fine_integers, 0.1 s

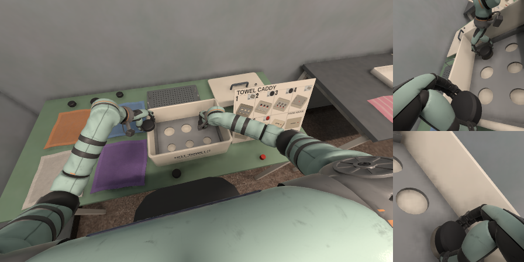R 497 -156 835, 0 0 -100, 99 14 0, 53, tips 13 10 104, 18 76 107, 4 74 106. L 452 120 972, 0 0 -100, -71 71 1, 53, tips 12 -9 104, 18 -75 107, 4 -74 106. Base. Camera 71 -15 1491, 50 -12 -86, -22 -97 1
49730,-15601,83481,20625,23665,-4,5253,1281,998,10433,1762,7647,10717,364,7375,10565,45170,12037,97210,11983,-29007,-82,5252,1185,-909,10429,1761,-7489,10683,385,-7354,10552,0,0,0

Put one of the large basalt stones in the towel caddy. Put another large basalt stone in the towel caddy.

49697,-15654,83154,20621,23646,17,3761,1276,2196,10320,1738,7492,10786,368,6362,10427,45125,12034,97273,11984,-29008,-80,3766,1126,-2146,10324,1749,-7361,10691,383,-6284,10442,22,0,0
